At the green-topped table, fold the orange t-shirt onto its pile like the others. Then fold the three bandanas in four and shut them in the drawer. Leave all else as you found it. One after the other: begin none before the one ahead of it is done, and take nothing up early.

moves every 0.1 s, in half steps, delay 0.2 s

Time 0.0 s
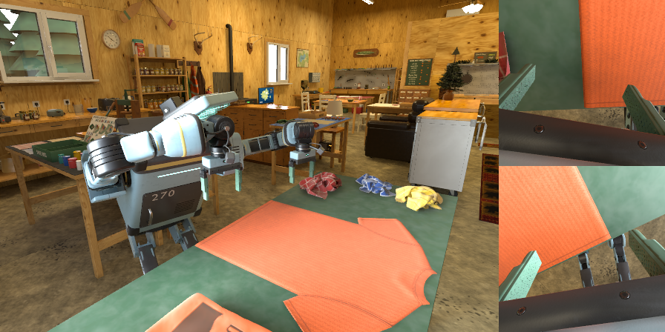C517 R479587466500600500419500441110e411545432 L558606550501600500419501442110e537577621

hold
R500482484499498498500 L515484495495496495500
R498456458493492494500 L541458491486488488500
R496438441491490494500 L557442487481482483500
R495434437491490494500 L561438486480480481500
R497436437490490491500 L562438488480482481500
R496436439490488491500 L562438488479482483500
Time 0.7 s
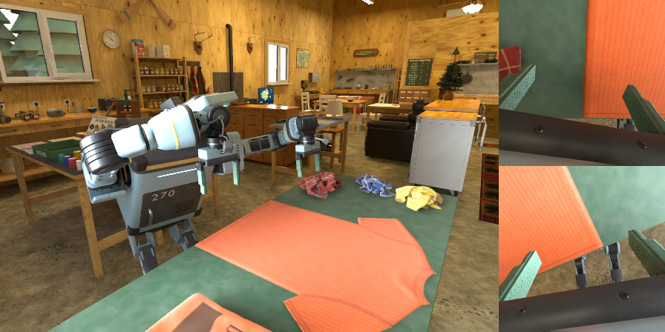C517 R478577457504600495422500437110e408542431 L567597548510599490425501434110e538577620

R495434443491490494500e478472505 L554434488483482484500
R496432448491492494500e479470509 L543430492489484487500
R496432450492490492500 L534426494492486490500
R496434450492490492500 L534426496494488490500
R497434452494492492500 L534430494496488493500
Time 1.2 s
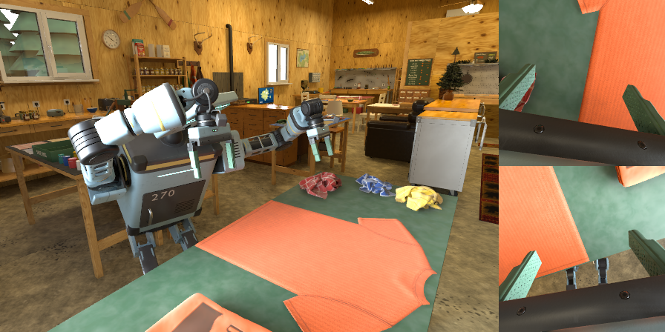C517 R476557440513598487430500429110e401535432 L582576545528594478438500422110e543573613

R496438456494492492500 L532434493496488493500
R496440456493492494500 L532434495494488492500e509466469
R497436454493492494500 L532432495494486490500e504454474
R497444462493494494500 L528438496496488491500
R498470481495496495500 L515466499
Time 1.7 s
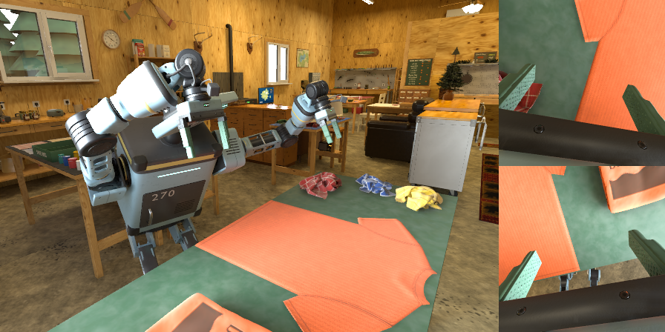C517 R475541428520597484435500424110e400530435 L591559544536591477446500416110e546567604

R499492494 L504492499
hold
hold
hold
R492522506501504502500 L491520531501506502500
R485540513503508503500e478512478 L484536556503512505500e483526555
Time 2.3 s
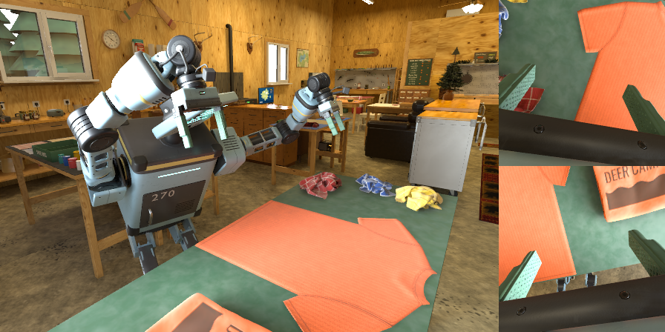C517 R475535425523596481437500422110e400528437 L593552544539589477450500414110e547561601

R487532511503508503500 L486528548503510505500e481520547
R490514506 L492514525e491508520
R496512501 L495510513501502502500e495508511
R498512501501502502500 L497510512501502502500e496508509
R497508503 L497508514501504502500e493508513
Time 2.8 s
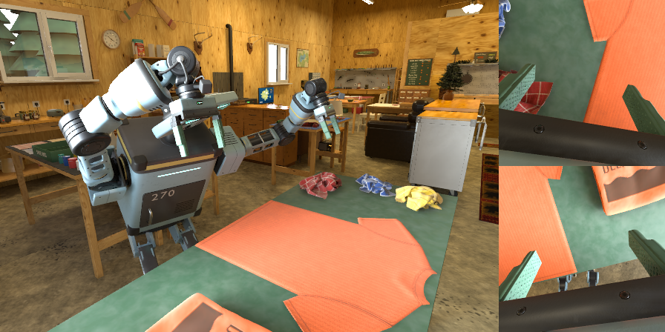C517 R472542427520596482434500425110e396530434 L591558553536591477444501417110e544566609

R497508505502502500500 L496508516e493502511
R495510503 L495508513500502500500e493506513
R496510501 L495508511500504500500e493506511
R496508501500502502500 L495508511e493506511
R497508503 L497508514501502502500e493508511
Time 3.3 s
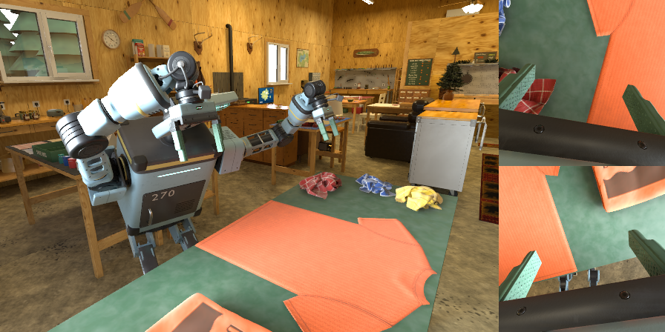C517 R471545427519597483432501426110e395531432 L590560557534591477442501418110e542568613

R497508503502502500500 L497508512501504502500e496506507
R496508501502502500500 L498506510e496504507
R496508501 L496506507502502500500e494500509
R497508503 L496506509502502500500e494500509
R497506503502502500500 L498504510500502500500e496504509
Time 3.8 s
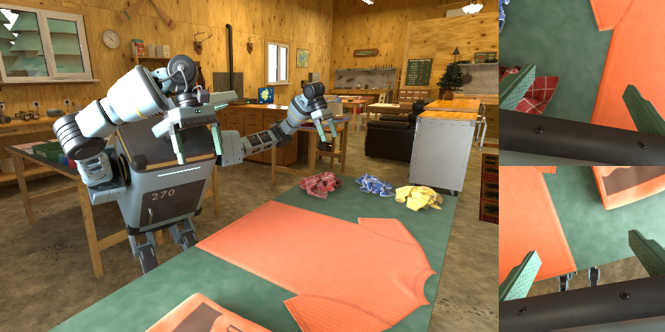C517 R470547428518597483431500428110e394531431 L589562560532592477440501420110e541569615

R497504503 L496502509500502500500e496502509
R498508501 L496506509502504500500e496502509
R498508501500502502500 L498508510e490496514
R498508501 L498506510502502500500e483484521
R497506503 L497506512501502502500e477480525
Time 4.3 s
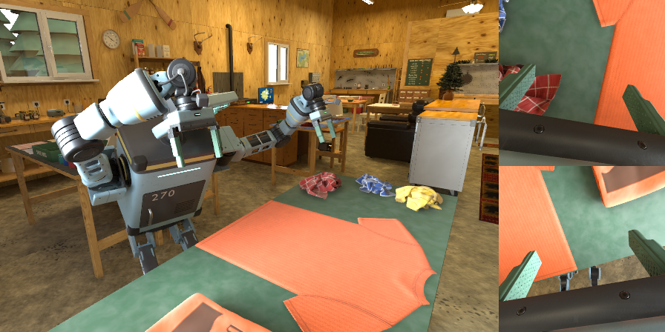C517 R469549429518597484430501428110e393533430 L588564563531592477438501422110e539570617

R497506503502502500500 L495506511500502502500e478480523
R498508501 L498506510e478482522
R498508501 L498506510500502500500
R496506501500502500500 L497506512
R492518506501504502500 L492516527501506502500e463476532
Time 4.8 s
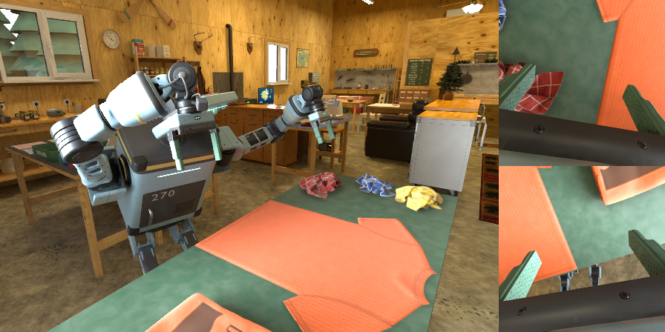C517 R469551429516597484429500429110e393534430 L587566566530593477437501422110e534565623

R485536511503506503500 L485530552505512505500e434460552
R480546516505510503500 L479538569505514505500e430470553
R478548515505510503500 L478540573505514505500
R482548516503510505500 L481542571505514505500
R482550514505510505500 L481544571504516507500
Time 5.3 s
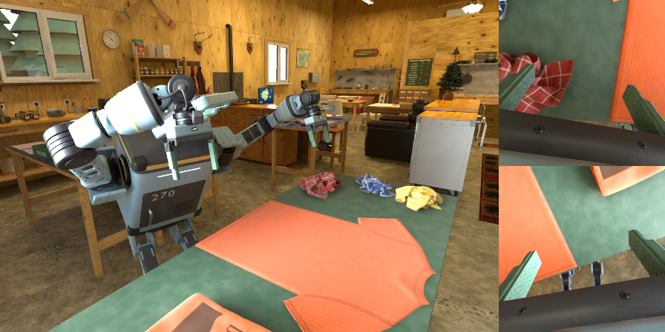C517 R464560432513598486424501434110e389538426 L583574580524594477429501430110e518559636

R480548516505510505500 L480542573504516507500
R478548515505510505500 L478540573505514505500
R481546518505510503500 L474540572505514503500
R484544523506512501500e487510493 L471538571505514503500
R486542525503514503500 L467536570503514503500
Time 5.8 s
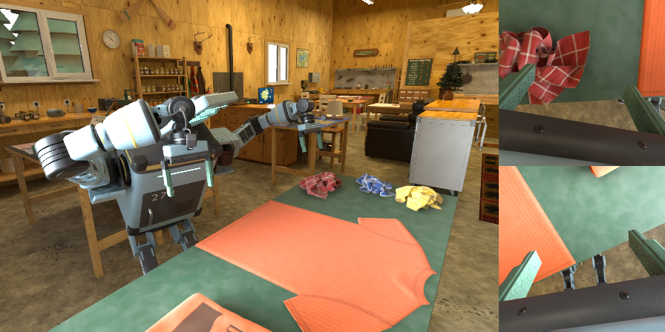C517 R460573436508599489419500441110e386542423 L578585598516596478420500439110e508561643

R487540528503514503500 L465536570504514501500
R487542528506514501500 L464536572504514501500
R488542526506514501500 L465536570504514501500
R488542526503514503500 L465536570504514501500e457526514
R487542528503514503500 L465536570504514501500
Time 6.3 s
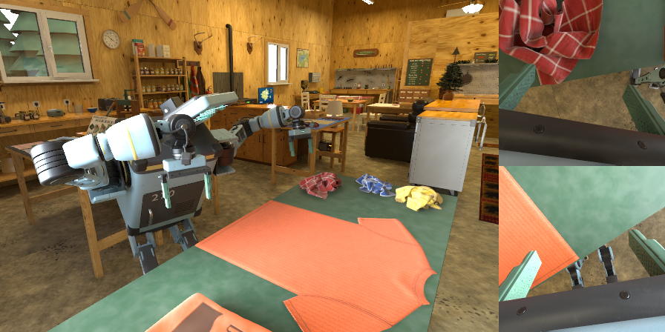C517 R456586444505600492411501454110e383547420 L568596620512597480412500452110e491566650

R487542528504514501500 L464536572501514502500
R486542525506514501500 L464536572501514502500
R486542525506514501500 L464536572504514501500
R487542528503514503500 L465536570504514501500
R487542528503514503500 L465536570504514501500
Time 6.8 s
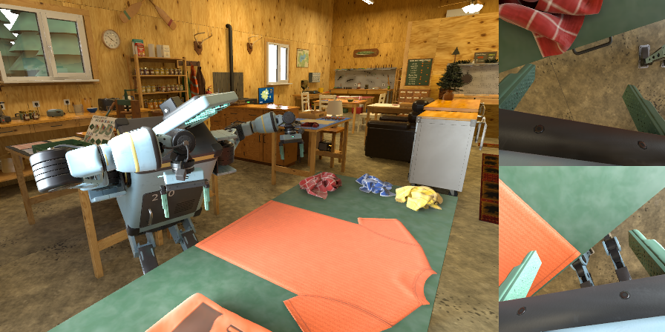C517 R452597452502600496406501466110e383551419 L558607639507598480406500465110e479572653

R487542528506514501500 L464536572504514501500e477550503
R487542528506514501500 L464536572504514501500e492586500
R487542528503514503500 L467536570504514501500e505596495
R491530520502510500500e504506499 L475528552e507570496
R496514507502504500500e500498500 L489512522502504500500e505532497
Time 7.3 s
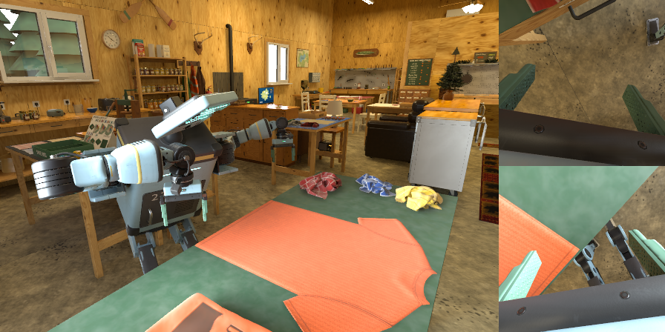C517 R449608459500600499402500478110e384554417 L549616657505598482403500477110e475583653

hold
hold
hold
hold
hold
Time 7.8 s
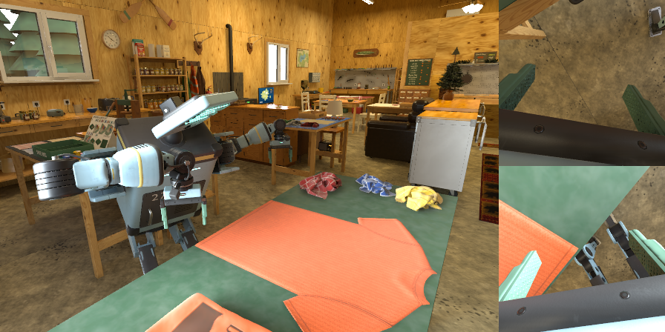C517 R448611460500600500402500481110e385555417 L547618662504598483402500480110e475592652

L502498500
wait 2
R503500505500500500493 L503496497
R516506520504502501500 L515478473
R532512539510502502491 L527460447e504432507
R538514546512504501500 L534454436e504406507
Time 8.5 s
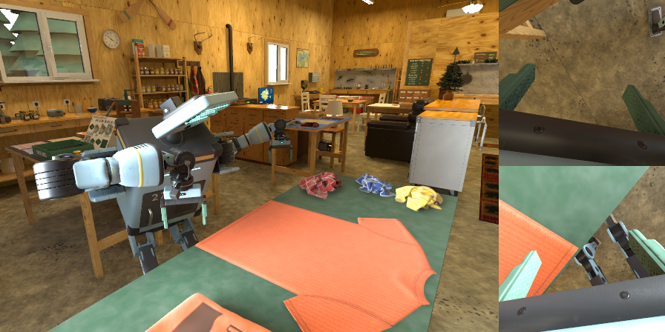C517 R449611461500600501402500482103e387555418 L547617661504598483402500479110e477591652

R538514548512504501493 L532452436500498502500e518428500
R538514548512504501500 L534450434
R540512549510504500493 L536450435
R538514548510504500500 L534452436
R538514546512504501494 L534452436e535452490
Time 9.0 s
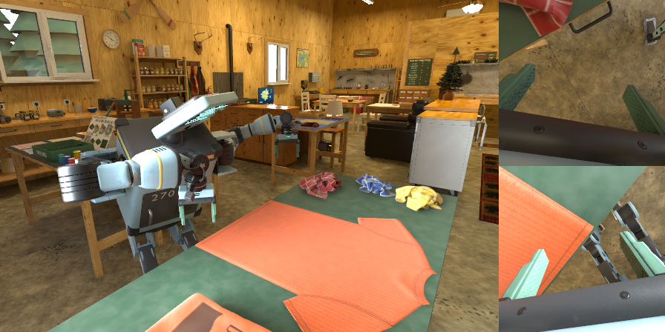C517 R458614473499599511401500485090e398558420 L555605645503599483402500479110e481575653

R538514546512504503500 L534452436e538448487
R538514546512504501493 L532452436e545462484
R540514549512504501500 L534452436e540452481
R537512544510502500500 L532458436498500500497e538452478
R520508527 L526480426500500500500
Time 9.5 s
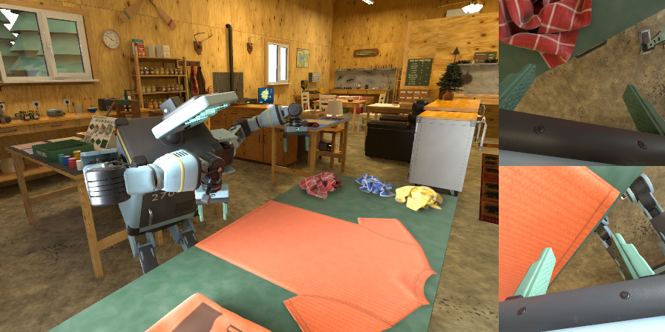C517 R470619487497597522401500489070e413564427 L566590625503599483402500479110e494561648

R506502510 L520506418502502500500
L514518415502502500500
L512518415502502500495
L514518417502502500500
L514518417502502500497
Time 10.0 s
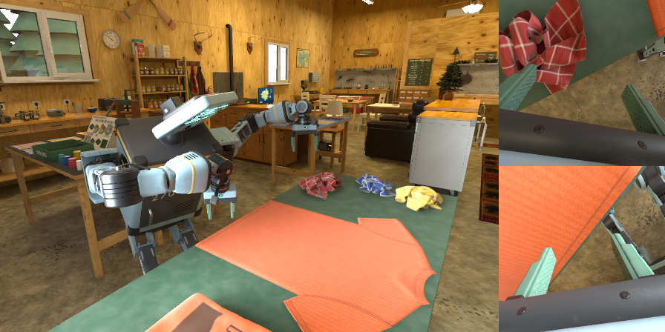C517 R474620492497597526401500489070e417565429 L572589604503599485402500480102e505558643

L514518415502502500500
L514518415504502501500
L514518415
L514518415502502499495
L514518415502502499500
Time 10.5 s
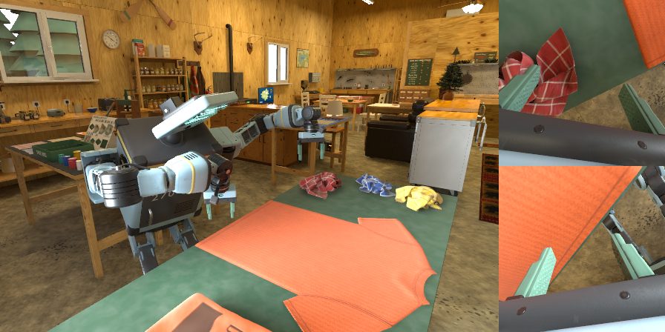C517 R474620492498597525401500489070e417565429 L575594581502599488402499482099e520559635

L514518415502502500497
L514518415502502500500
L514518415502502500500
L514518415504502501500
L514518415504502501495
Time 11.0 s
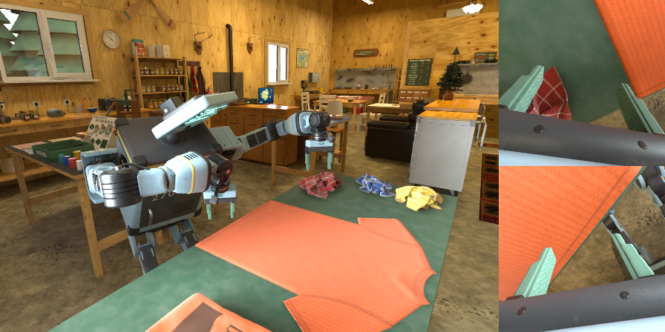C517 R474620492498597525401500489070e417565429 L579598559502599490401500483091e534566624

L514520415e551564407
L514518415502502500497e537540414
L514516415504502499500e530520417
L512518415504502499500e525502420
L514518415502502500500e520492427
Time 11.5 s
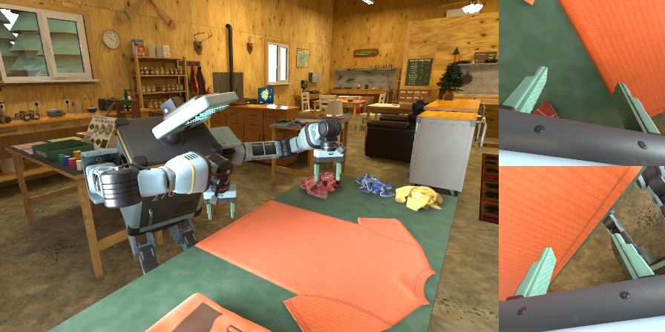C517 R474620492498597525401500489070e417565429 L583603536500600493401499485083e549584600

L514516415502502500495e515484430
L514518415502502499500e511486427
L514518415502502499497e509486420
L514518415502502500500
L514516415502502499500
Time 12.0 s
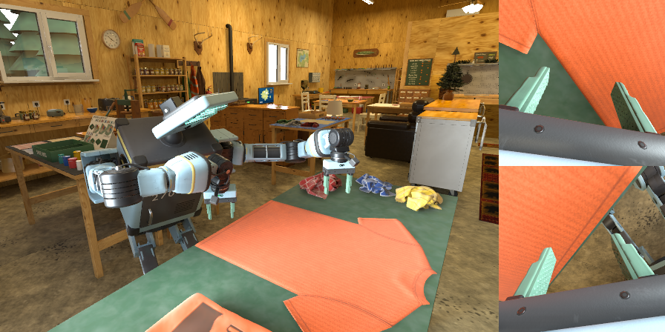C517 R474620492498597525401500489070e417565429 L587608513500600496401500487078e554582578

L514518415502502499500
L514518415502502500495
L514518417502502500500
L513518421502502499500
L508512450
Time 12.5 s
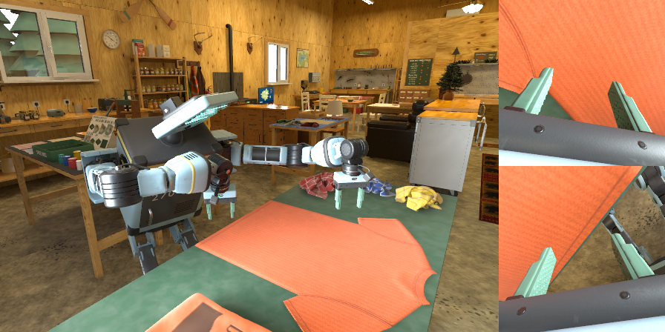C517 R474620492498597525401500489070e417565429 L591613489499600499401499488070e553580552

hold
L501500502
hold
hold
hold
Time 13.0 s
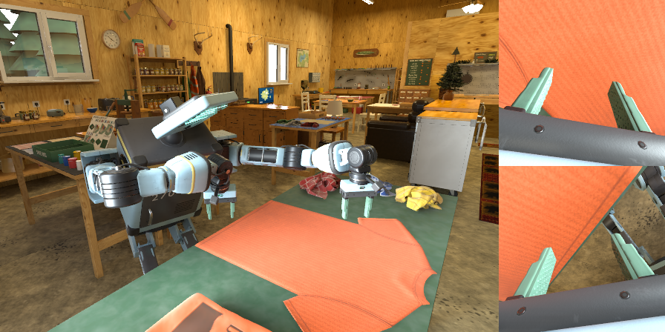C517 R474620492498597525401500489070e417565429 L592615478500600500401500489070e549578539

L500502498
hold
hold
hold
B500501497
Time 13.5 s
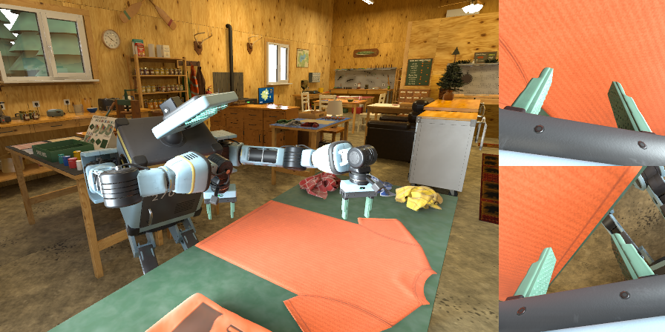C517 R474620492498597526401500489070e416565429 L592615478500600500401500489070e548578539

B500505490
B500510478
B501515466
B501519456
B502523447
B502526439
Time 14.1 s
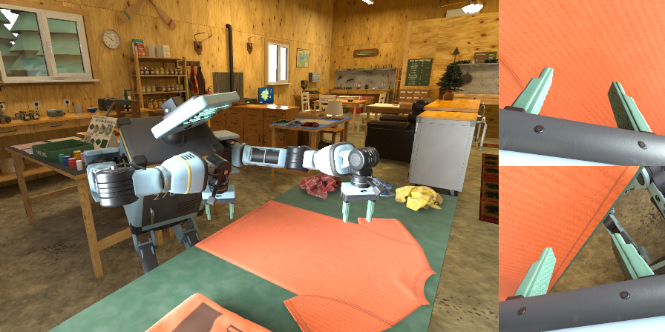C517 R473620490499597526400500496070e412565430 L591615469500600500400500495070e551578532

B502529432
B503531427
B503533425
B503533424
B503533424
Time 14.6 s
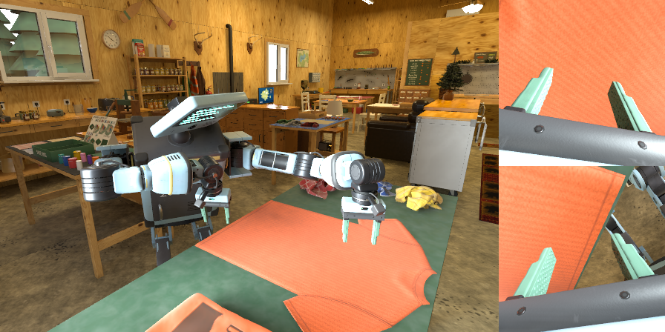C517 R471620483505597525402500520070e397565440 L579615435500600500402500519070e556578505

B503532425
B503530430
B502528436
L498500500 B502525443
B502521452
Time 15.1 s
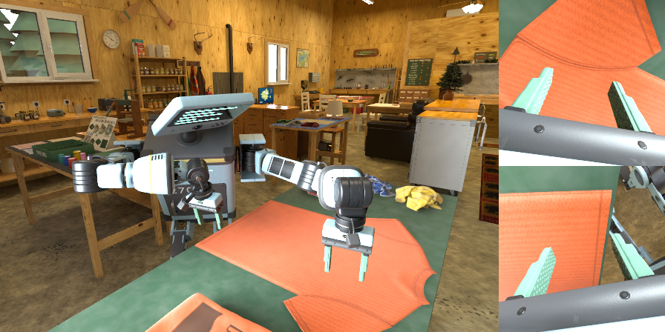C517 R466620476512597523411500546070e382565456 L556615399500600500411500546070e553578473

B501516462
B500511472
B500507484
hold
hold
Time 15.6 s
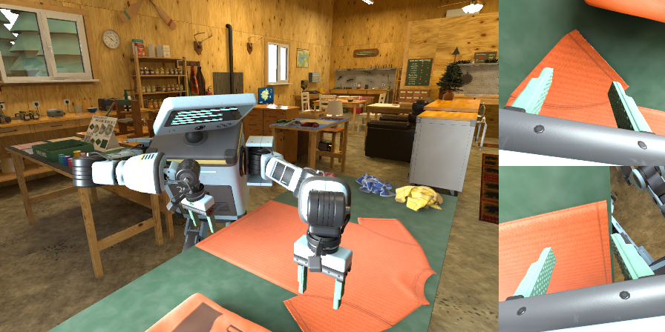C517 R461620473516597520421500561070e376565467 L538615381500600500421500561070e547578455

hold
hold
hold
R500518502500500500497 L502524500500500500497
R500538502 L503548503
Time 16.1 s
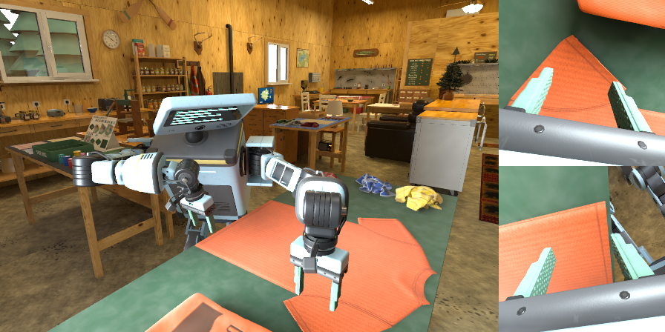C517 R461620473516597520421500562070e376565467 L536615380500600500421500561070e547578454

R500544502 L505556503
R499544504500500500496 L505554503500500500495
R499542504 L503554505
R500544502500500500497 L503556505
R498544501 L503556503
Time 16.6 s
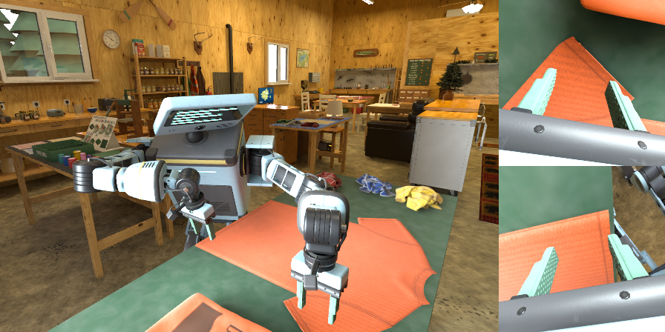C517 R461629473516597520421500562063e376570467 L537626381500600500421500562062e550585456

R497540503 L503552503
R500524502 L501532502
L500510500500500500497
R500500500 L500498500
hold
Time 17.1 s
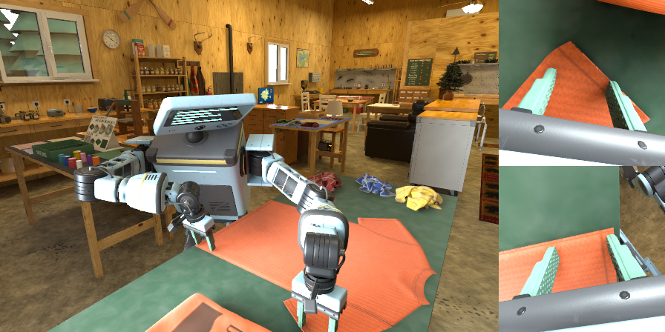C517 R461639474516597520421500562060e376576466 L538640382500600500421500562062e551591457

hold
hold
L500502500
R500504500 L500504500
R502506500 L500506500
R501506502 L500508500
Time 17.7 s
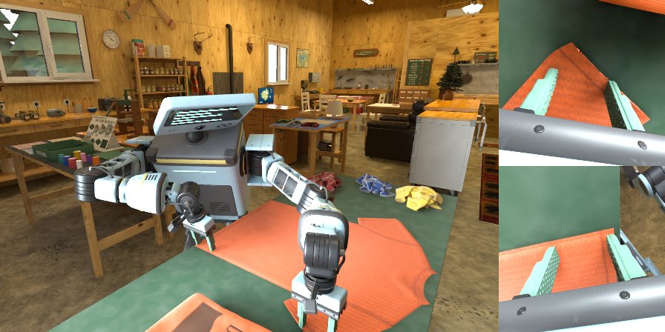C517 R461639474516597520421500562060e376576466 L538640382500600500421500562059e551592457

L500508500
R500506500
hold
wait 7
R502506500500500500490 L500508500500500500491
R504506499500500500490 L498508501
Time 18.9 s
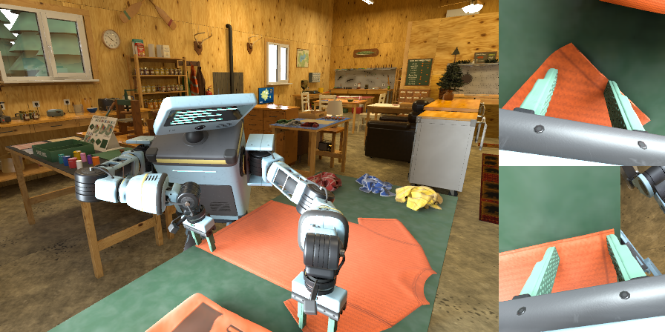C517 R461639474516597520421500562060e376576466 L538640382500600500421500562059e551592457

R505506497500500500493 L497508503500500500490
R505506495 L497508503502500500493
R505506495500500500492 L497508503502500500490
R505506495 L497508503
R505506497500500500492 L498508501500500500490
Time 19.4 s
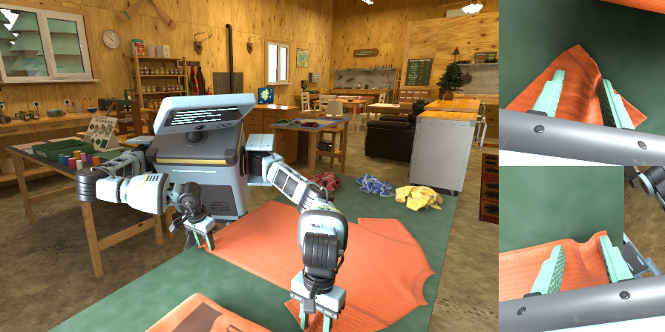C517 R462639473516597520421500562037e377576466 L537640382500600500421500562037e552592458

R505506495 L495508503500500500490
R505506495500500498492 L497508503500500500494
R505506495 L497510503
R505506497500500500493 L498508501502500500492
R505506495 L497508503
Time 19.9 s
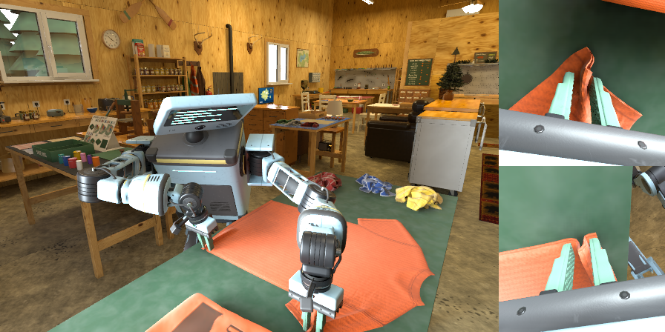C517 R463639472516597520421500562020e378577466 L536640383500600499421500562021e553592458

R505508495500500500494 L497510503500500498495
R505506495 L497508503
R505506497500500500495 L498508501502500500495
R505506497 L498510501
R505506497 L498508501
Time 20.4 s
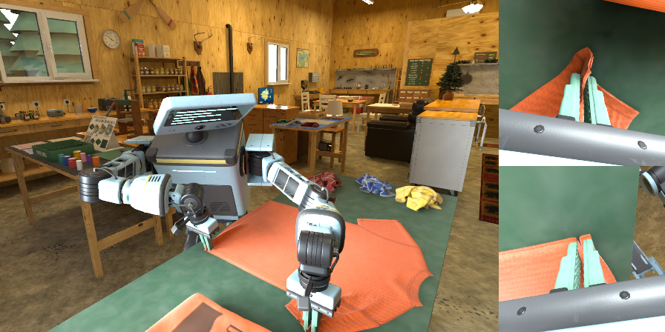C517 R464639471516597520421500562004e379577466 L536640384500600499421501562004e553593458

hold
hold
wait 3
R502500500497500503500 L503490505500500502500
R501494502493500504500 L508472510498500501500
R501490504490498506500 L510460511496498501500
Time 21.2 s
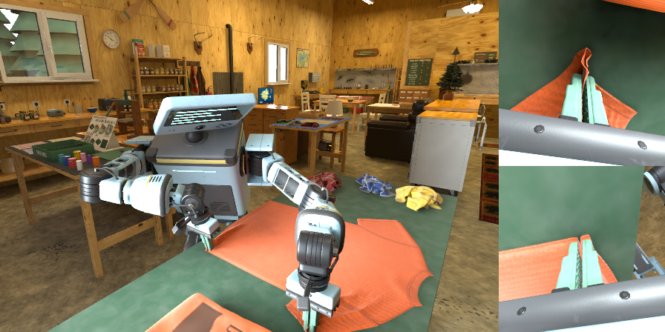C517 R465639471516597520421500562004e380577466 L535640384500600500421500562004e553593458

R499486504490498506500 L507456512497498503500
R500484502492500506500 L507456512497500503500
R501484502492500506500 L510458511497500503500
R501488504492500506500 L511462513497500503500
R501490504492500506500 L512464517497500503500
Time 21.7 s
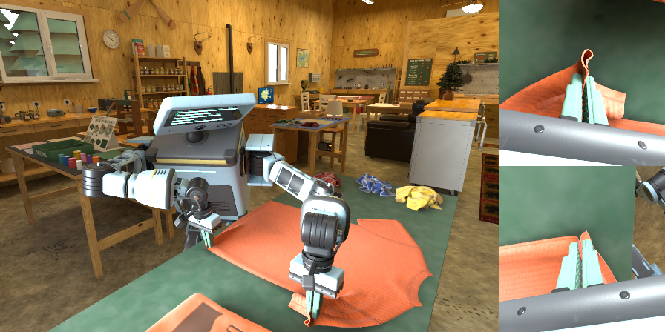C517 R465636471511599513421500562004e383572466 L537630387498600497421500561004e559590461

R501490504494500507500 L512466517495500503500
R501490502494500507500 L514466518495500503500
R501490502493500504500 L514468518495500503500
R501490504493500504500 L514466518497500503500
R501490504492500506500 L514466518497500503500
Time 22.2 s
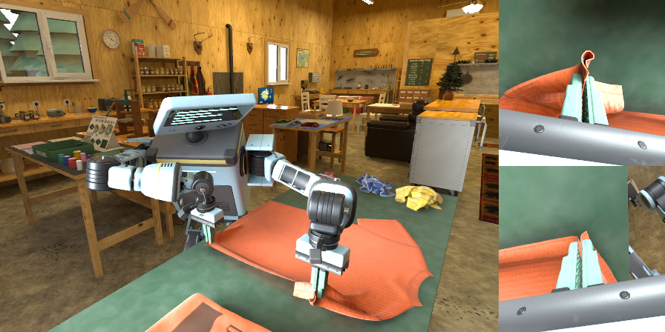C517 R465633472504600506421500562004e387567466 L541620391495600493421500561004e565588466

R501490502492498506500 L514468518495500505500
R501490504492500506500 L516472520495500505500
R502492507492500506500 L517476523492500506500
R503492505490500508500 L519478523492500506500e533488533
R503492505490500508500 L519478523492500506500e532492537
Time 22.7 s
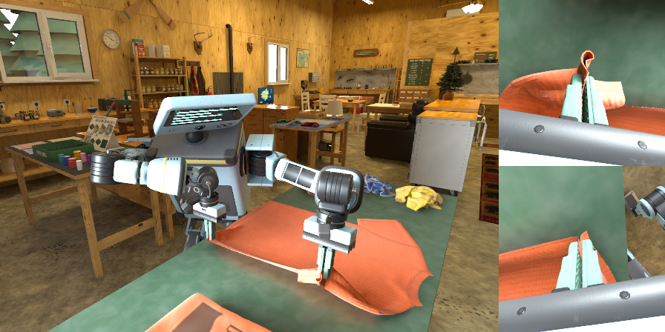C517 R466630473499600499421500562004e391563467 L545611397491599488421500561004e571586471

R503490505490500508500 L519476523492500506500e528498536
R501492504492500506500 L517480523492500506500e527494533
R501496502495500505500 L509488514e516496520
L503496505500500502500
hold
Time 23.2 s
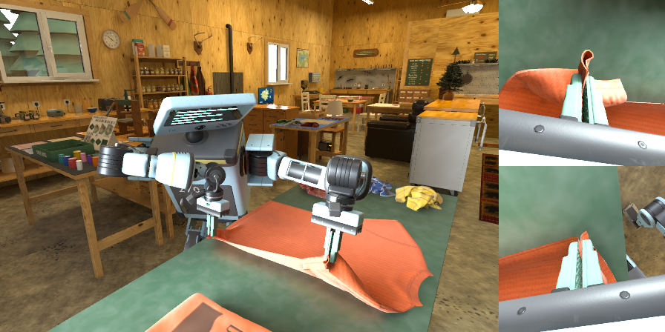C517 R466628475492599490421500562004e397558468 L550605403485597480421500561004e580584480

hold
R500500502
hold
hold
hold
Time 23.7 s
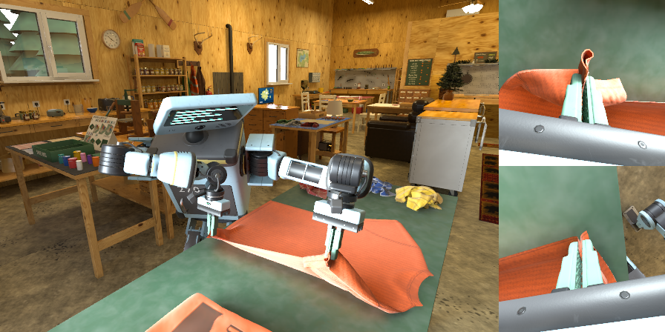C517 R467628475491599489421500562004e398557468 L550604404484597480421500561004e580584481

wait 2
R503490505 L510488511493500504500
R507482512 L518478521488500507500
R510478517 L524472526487500509500
R509480514e506498501 L521476526487500509500
R504488507e500506498 L511486515492500506500
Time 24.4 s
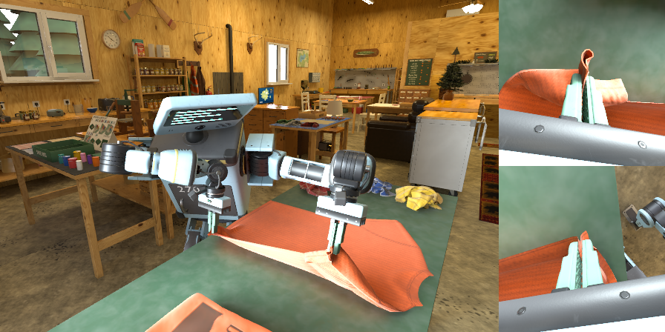C517 R468625477491599489421500562004e398556469 L553601406481595475421500561004e583583485

Re499506498 L503494505
hold
hold
R500500500
hold
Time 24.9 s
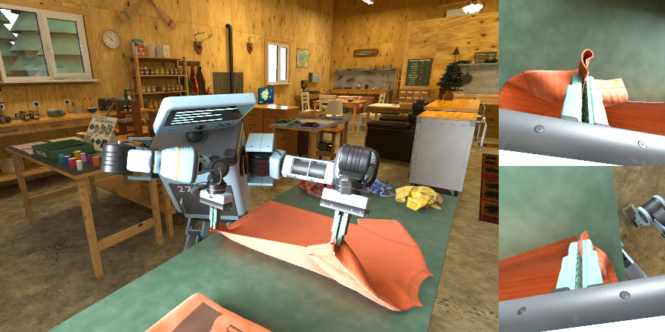C517 R469623478491599489421500562004e399557469 L555599409477593470421500562004e587582491

hold
L502500500
hold
hold
hold
hold
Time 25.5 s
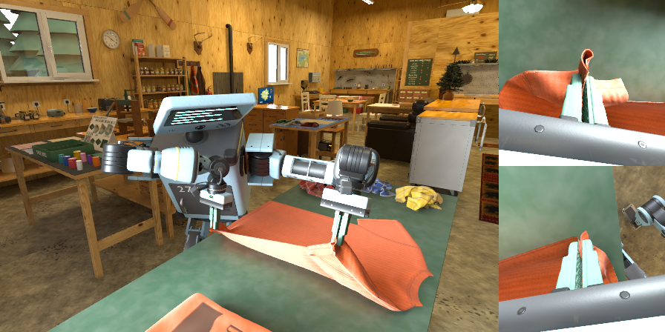C517 R469623478491599489421500562004e399557469 L555599409477593470421500562004e587582491

hold
L498500500
R499500498 L499500498 B499500500
R497500495 L497500495 B498501500
R495500495 L495500495 B497502500
R494500492 L496500493 B496502500
R494500490 L494500490 B495503500
R492500490 L490498489 B494503500
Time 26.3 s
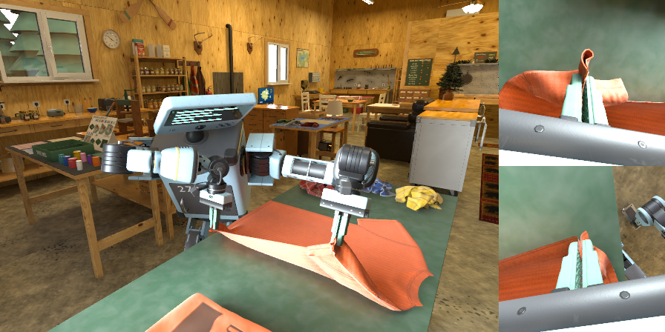C517 R468623478491599489421500562004e399557469 L555599409477593470421500562004e587582491

R491500487 L490498489 B493504500
R489500487 L491500487 B492504500
R487500485 L489500485 B492505500
R488500483 L488500483 B491505500
R486500480 L486500480 B490506500
